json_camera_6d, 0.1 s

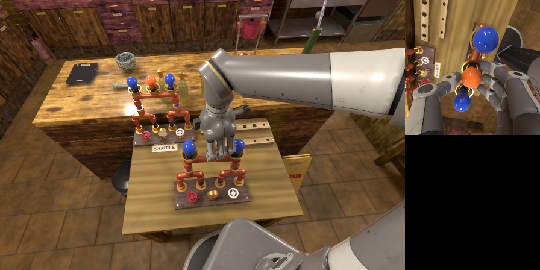R 39 33 615, 0 57 82, 31 78 -54, 43, tips 0 -36 176, 30 24 178, 0 30 179, -30 24 178. Base. Head 32 55. Camera 922, 0 -57 -82
{"arm": {"position": [0.039, 0.033, 0.615], "rotation": [0.950, -0.257, 0.177, 0.312, 0.781, -0.541], "gripper": 0.043, "thumb": [0.000, -0.036, 0.176], "index": [0.030, 0.024, 0.178], "middle": [0.000, 0.030, 0.179], "ring": [-0.030, 0.024, 0.178]}, "base": [0.000, 0.000, 0.000], "head": [0.563, 0.965]}

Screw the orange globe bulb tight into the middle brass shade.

{"arm": {"position": [0.037, 0.031, 0.616], "rotation": [0.950, -0.256, 0.177, 0.311, 0.782, -0.540], "gripper": 0.027, "thumb": [0.000, -0.022, 0.173], "index": [0.030, 0.024, 0.177], "middle": [0.000, 0.024, 0.177], "ring": [-0.030, 0.024, 0.177]}, "base": [0.000, 0.000, 0.000], "head": [0.561, 0.965]}
